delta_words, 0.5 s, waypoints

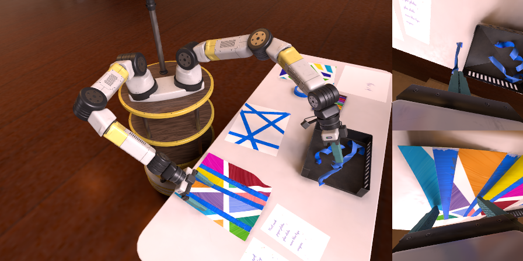R -18 911 511, 71 67 -21, 29 0 96, 110. L 495 732 547, 35 86 -38, 53 15 83, 1. Camera 929, -5 70 71, 100 7 0

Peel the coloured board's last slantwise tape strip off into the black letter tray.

R left 3 down 11 away 2 tipleft 1 L right 59 up 74 away 103 tipaway 2 ccw 8 tipleft 2 close 1
